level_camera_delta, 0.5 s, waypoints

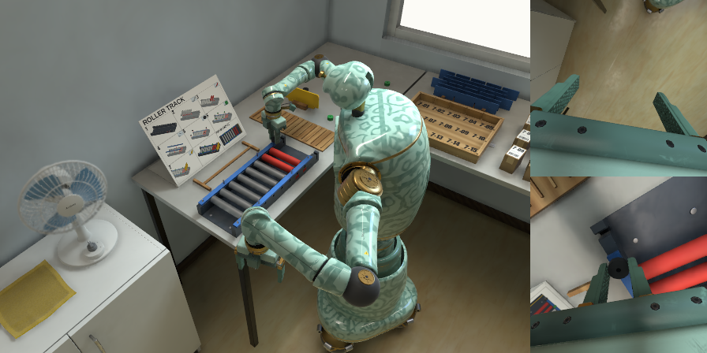R -18 1125 1424, 0 100 0, 58 0 -81, 28. L -65 1030 702, -1 100 1, 92 1 -39, 110. Base. Camera 1998, -3 69 73, 100 5 0

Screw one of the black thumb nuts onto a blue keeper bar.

R501501500500500500518 L500500500 B500500500
